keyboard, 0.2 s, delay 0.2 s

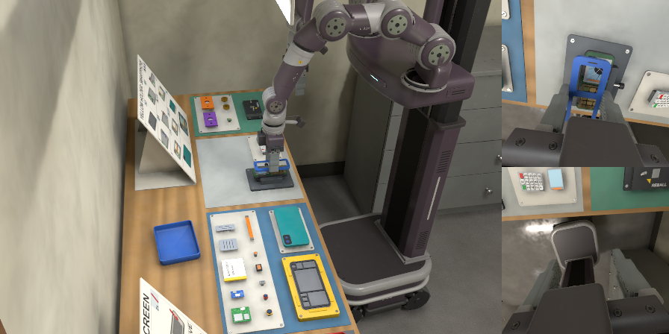R 158 883 1623, 0 100 0, -29 0 96, 77. L 72 996 1332, 0 100 0, -16 0 99, 46. Base. Camera 1070, 0 61 80, 100 -1 0

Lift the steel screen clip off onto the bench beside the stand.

R> a18 f16 s42 e1 x42 L> d15 r5 s41 x10
